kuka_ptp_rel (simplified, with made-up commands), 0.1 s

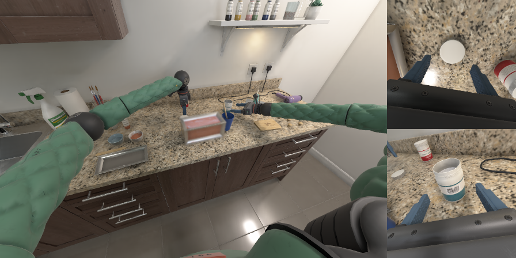R joints 91 78 -114 94 13 20 -113, 835 -555 58, 76 58 -29, 61 -80 0, 92. L joints 80 5 -78 71 -106 94 146, 878 -183 86, 4 -2 -100, 99 -13 5, 80. Torso joints 700. Camera 147 -33 558, 72 -21 -66, -29 -96 0

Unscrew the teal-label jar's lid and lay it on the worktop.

R: PTP_REL {A1 2.36, A2 1.59, A3 -1.08, A4 0.96, A5 -3.75, A6 0.44, A7 3.77}
L: PTP_REL {A1 0.18, A2 1.89, A3 0.41, A4 4.18, A5 -1.90, A6 -1.86, A7 2.04}
